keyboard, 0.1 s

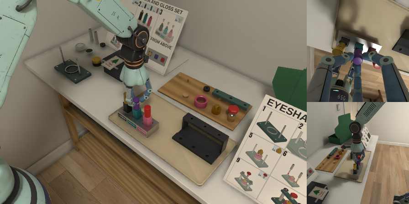R -60 642 707, 0 100 0, 62 0 -79, 23, tips 0 -19 146, 17 10 146, -17 9 146. Base. Camera 766, 0 68 73, 100 0 0

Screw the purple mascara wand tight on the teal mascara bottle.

> q12
